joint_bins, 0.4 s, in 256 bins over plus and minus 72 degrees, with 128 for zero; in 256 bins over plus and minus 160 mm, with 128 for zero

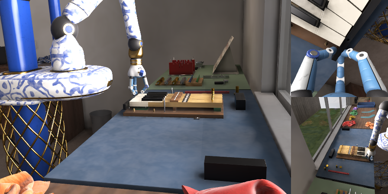R joints -46 42 4 127 -19 15 -112, 288 254 810, 0 -6 -100, -100 -1 0, 7, tips 0 -15 145, 4 8 142, -6 8 142. Torso joints 584. Base. Camera 680 -1158 1137, -24 94 -23, 97 23 -5

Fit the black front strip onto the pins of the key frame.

128 129 127 129 127 125 128 25 128 128 128 128 128 128 128 128 128 128 128 128 128
